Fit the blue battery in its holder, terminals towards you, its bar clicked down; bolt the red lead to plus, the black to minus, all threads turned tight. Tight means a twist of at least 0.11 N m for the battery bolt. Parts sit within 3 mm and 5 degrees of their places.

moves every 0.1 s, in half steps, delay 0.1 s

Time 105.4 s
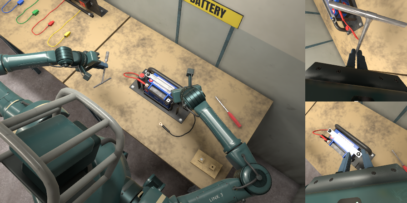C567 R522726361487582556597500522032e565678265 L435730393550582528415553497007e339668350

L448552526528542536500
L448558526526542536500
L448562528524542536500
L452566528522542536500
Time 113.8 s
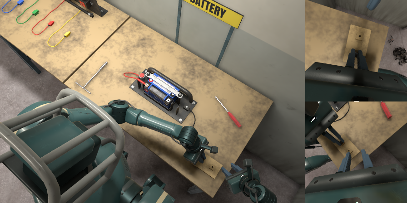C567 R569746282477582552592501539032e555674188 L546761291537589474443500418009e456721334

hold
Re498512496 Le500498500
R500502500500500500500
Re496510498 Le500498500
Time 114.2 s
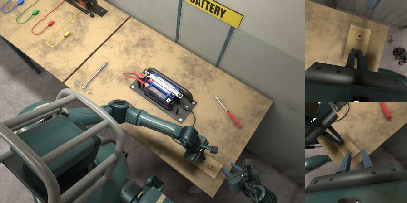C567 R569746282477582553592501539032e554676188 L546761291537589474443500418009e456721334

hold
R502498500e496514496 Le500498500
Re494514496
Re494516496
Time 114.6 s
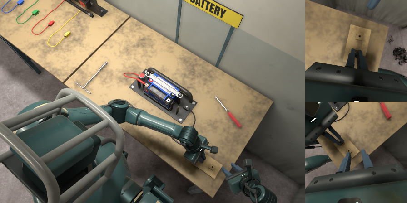C567 R569746282477582553592501539032e553679187 L546761291537589474443500418009e456720334

Re494518496
hold
hold
hold
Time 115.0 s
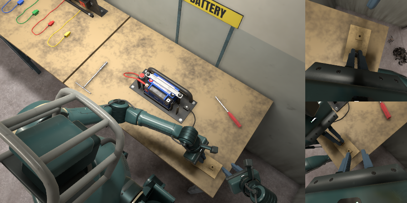C567 R569746282477582553592501539032e553681187 L546761291537589474443500418009e456720334

L500500500
L500496500
L500490500
R498500502 L500482500
R490502508500498500500 L496476508
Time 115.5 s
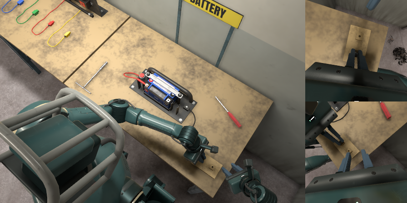C567 R569746282477582553592501539032e553681187 L546759291537589474443500418009e456720334

R478504516502496500500 L488472522
R460506530502492502500 L474464542500498500500e478502534
R442508544504488504500 L464458560500496500500e466504546
R424512558504486504500e540462556 L454452578500494500500
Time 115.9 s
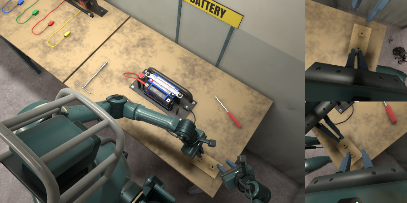C567 R560747289473581553590501544032e557676192 L541752300538589475444500417009e452720341

R412514566506484504500e542474568 L448448588500494500500e476502536
R408514568506482504500e540492576 L444448592500496502500e448488562
R396516576508480506500e540506588 L442448592500496500500e468484546
R396516578508482506500e536514594 L444452594498494500500e442480564
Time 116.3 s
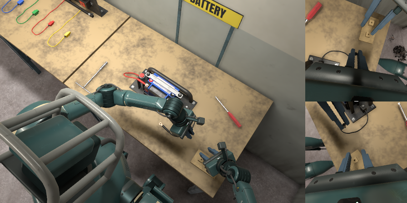C567 R541750303464578552583502555032e566673208 L529740319539589477448500415009e441719353

R406512572508484504500 L442456592498494500500e438474564
R408512568506482504500 L442462596500494500500e436478554
R410514568506482504500 L440474596e434488540
R416518566506484504500 L440492598500496500500e430494534
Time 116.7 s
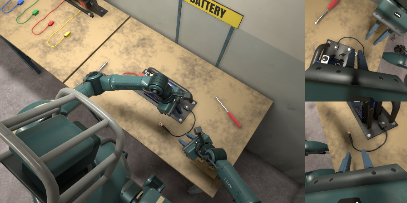C567 R521753319455574550575502566032e571675231 L516732340540589478451500413009e427715365

R424518558506486504500 L444506592500494500500
R440518544506488502500 L454516574498494502500
R460518532504492500500 L466522554500496502500
R478518518 L480526532
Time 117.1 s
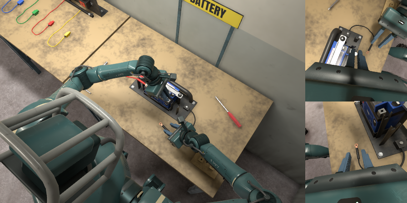C567 R507757329449571548569500572032e570679249 L506735356540589479454499411009e414714369

R492514508 L492524516500498500500
L498514504
L500504500
hold
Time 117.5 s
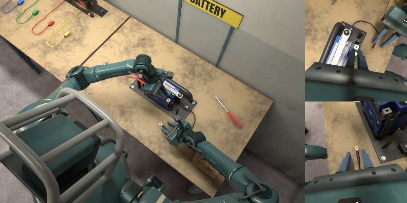C567 R506759330449571548569500572032e569680251 L505738358540589479455499411009e412715369

R500500500
R500502500500500502492
R500508500
R500518502
R498528504502502500500e496522506
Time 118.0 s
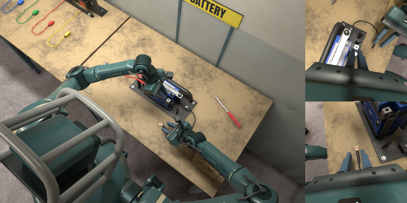C567 R506760330448571548569501572024e569681251 L505738358540589479455499411009e412715369

R496536504e494532506
R498530502e496528500
R500520502e496520502
R502512500e498508502
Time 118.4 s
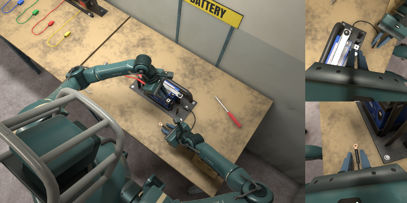C567 R506767331449570549570500572024e568687252 L505738358540589479455499411009e412715369

R500506500e500502500 L500500500
R500506500498500498476e500500502
hold
R498506496498500500500
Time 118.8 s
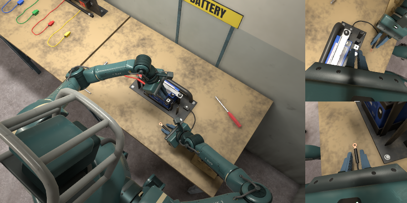C567 R506767331450570550570499572015e568687252 L505738358540589479455499411009e412715369

hold
hold
R496506496
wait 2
R496504496
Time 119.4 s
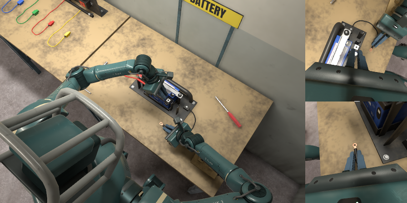C567 R506767331450570550570499571009e568687252 L505738358540589479455499411009e412715369

R496502496
R496496496
R498490498
R502478504
R506466508500498500500
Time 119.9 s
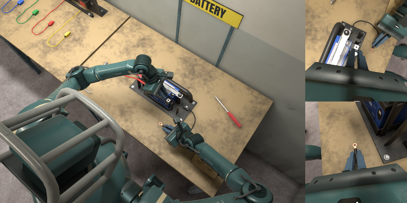C567 R506765331449571549570500572009e569686251 L505738358540589479455499411009e412715369

R512450516500496500500
R516436524500494500500
R520424532500492500500
R526420538502490500500
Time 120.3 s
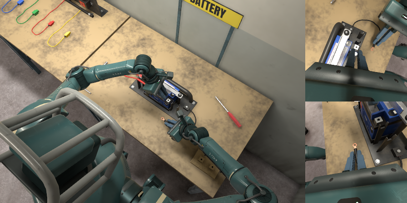C567 R509752336447571547567500574009e569681250 L505738358540589479455499411009e412715369

R532432542502490500500
R534446548500490500500
R534468548500492500500
R530486544502494500500
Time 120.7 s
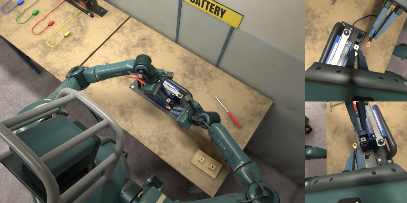C567 R516740346444570544561500579009e569680253 L505738358540589479455499411009e412715369

R522500532502496500500
R514506520
R506506510
R502502502500500500500
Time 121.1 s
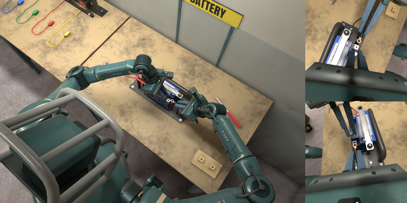C567 R520740350443570543560499580009e568682256 L505738358540589479455499411009e412715369

R500500500
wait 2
R494500504
R486502508
R482504510
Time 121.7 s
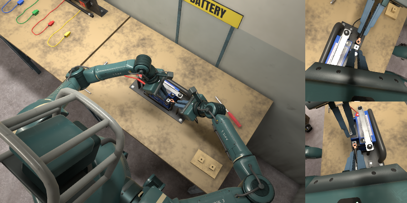C567 R518741351443570543560499580009e567682258 L505738358540589479455499411009e412715369

R482506510e496494516
R488510506
R494514502
R500514500
